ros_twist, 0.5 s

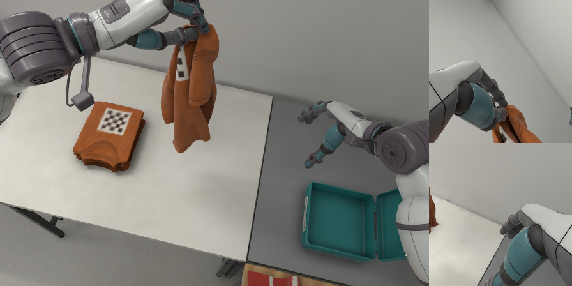R 663 -486 326, 3 38 -93, 100 -8 0, 102, tips 22 -2 154, 30 120 155, 6 122 155. L 737 -205 582, 38 -71 -60, -27 53 -80, 0, tips 23 -53 151, 31 -72 155, 5 -68 153. Base. Camera 295 -201 986, 47 -8 -88, -3 -100 7

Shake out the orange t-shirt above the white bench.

right_twist: {linear: {x: 0.021, y: 0.048, z: 0.041}, angular: {x: 0.45, y: -0.04, z: -0.09}}
right_gripper: {position: 0.094}
right_thumb: {thumb_x: 0.000, thumb_y: 0.008, thumb_z: 0.001}
right_index: {index_x: 0.000, index_y: -0.015, index_z: 0.001}
right_middle: {middle_x: 0.000, middle_y: -0.013, middle_z: 0.000}
left_twist: {linear: {x: -0.025, y: 0.028, z: -0.002}, angular: {x: -0.07, y: -0.01, z: -0.65}}
left_gripper: {position: 0.000}
left_thumb: {thumb_x: 0.000, thumb_y: 0.000, thumb_z: 0.000}
left_index: {index_x: 0.000, index_y: 0.000, index_z: 0.000}
left_middle: {middle_x: 0.000, middle_y: 0.000, middle_z: 0.000}
cmd_vel: {linear: {x: 0.000, y: 0.000}, angular: {z: 0.000}}
